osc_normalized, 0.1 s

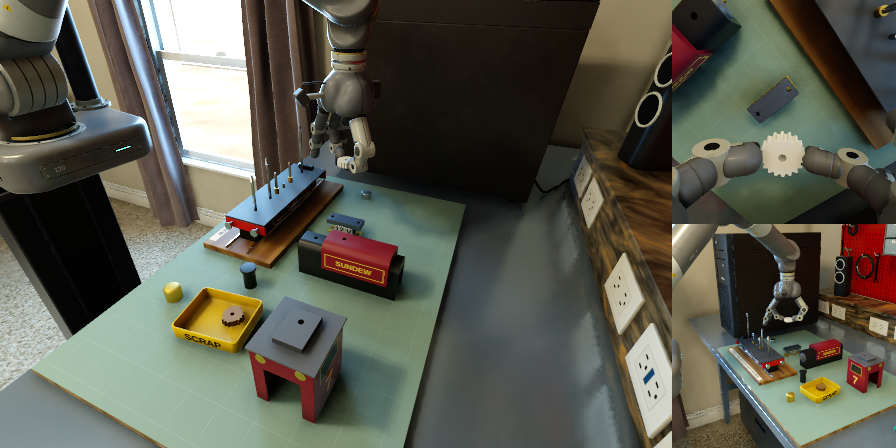R 607 293 167, 1 0 -100, -84 54 -1, 30, tips 0 -29 158, 30 95 177, 0 25 159, -30 94 176. Base. Camera 938 -273 456, -44 71 -55, 84 54 2

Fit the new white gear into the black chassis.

[-0.094, -0.013, 0.085, 0.011, 0.006, 0.043, 0.80, 0.000, 0.000, 0.000, 0.000, 0.000, 0.000, 0.000, 0.000, 0.000, 0.000, 0.000, 0.000, 0.000, 0.000, 0.000]
